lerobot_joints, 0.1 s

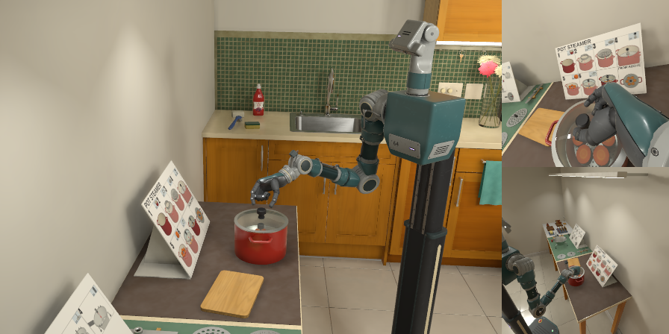R joints -13 13 16 123 26 -49 55, 499 -245 190, 58 56 -59, 71 -70 3, 31, tips 15 15 124, 15 78 125, 7 43 74, -10 40 65, -21 39 59. Torso joints 875. Base. Camera 1382 1098 912, -49 -80 -34, -85 52 2
{"j1.pos": -13.3, "j2.pos": 13.1, "j3.pos": 15.6, "j4.pos": 122.8, "j5.pos": 26.3, "j6.pos": -49.5, "j7.pos": 55.1, "grip.pos": 32, "thumb_x.pos": 15.2, "thumb_y.pos": 15.0, "thumb_z.pos": 124.2, "index_x.pos": 14.8, "index_y.pos": 78.0, "index_z.pos": 125.2, "middle_x.pos": 6.6, "middle_y.pos": 43.4, "middle_z.pos": 73.7, "ring_x.pos": -9.8, "ring_y.pos": 40.1, "ring_z.pos": 65.4, "little_x.pos": -21.5, "little_y.pos": 39.3, "little_z.pos": 59.3, "t1.pos": 874.7, "forward.pos": 0.0, "left.pos": 0.0, "turn_left.pos": 0.0}

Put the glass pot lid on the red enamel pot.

{"j1.pos": -13.9, "j2.pos": 15.9, "j3.pos": 19.1, "j4.pos": 127.6, "j5.pos": 29.5, "j6.pos": -54.4, "j7.pos": 56.9, "grip.pos": 32, "thumb_x.pos": 15.3, "thumb_y.pos": 15.6, "thumb_z.pos": 124.2, "index_x.pos": 15.5, "index_y.pos": 78.3, "index_z.pos": 125.2, "middle_x.pos": 6.6, "middle_y.pos": 43.5, "middle_z.pos": 73.6, "ring_x.pos": -9.9, "ring_y.pos": 40.3, "ring_z.pos": 65.6, "little_x.pos": -21.2, "little_y.pos": 39.3, "little_z.pos": 59.4, "t1.pos": 874.7, "forward.pos": 0.0, "left.pos": 0.0, "turn_left.pos": 0.0}
